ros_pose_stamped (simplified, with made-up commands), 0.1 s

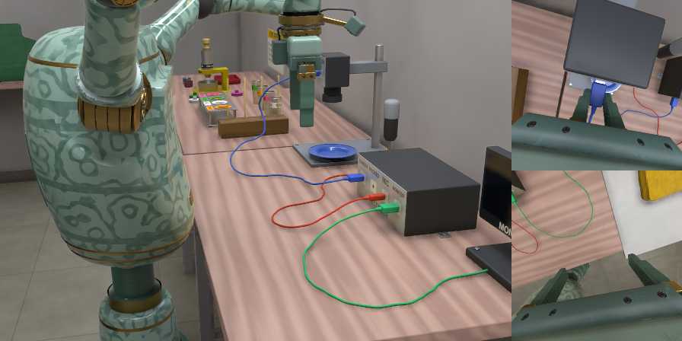R 346 -323 370, 1 0 -100, 0 -100 0, 110. L 506 595 281, 31 4 -95, 14 -99 0, 24. Base. Camera 211 -1271 591, 6 95 -32, 100 -7 -2
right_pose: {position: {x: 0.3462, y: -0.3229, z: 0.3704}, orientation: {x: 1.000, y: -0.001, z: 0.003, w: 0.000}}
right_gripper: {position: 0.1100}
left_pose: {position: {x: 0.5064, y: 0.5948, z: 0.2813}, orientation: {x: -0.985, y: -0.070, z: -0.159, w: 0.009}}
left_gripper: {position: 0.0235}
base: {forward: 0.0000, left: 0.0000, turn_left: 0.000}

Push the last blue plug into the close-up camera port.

right_pose: {position: {x: 0.3495, y: -0.3219, z: 0.3697}, orientation: {x: 1.000, y: -0.001, z: 0.002, w: 0.001}}
left_pose: {position: {x: 0.5178, y: 0.5973, z: 0.2820}, orientation: {x: -0.981, y: -0.074, z: -0.176, w: 0.011}}
left_gripper: {position: 0.0000}
base: {forward: 0.0002, left: 0.0001, turn_left: 0.000}
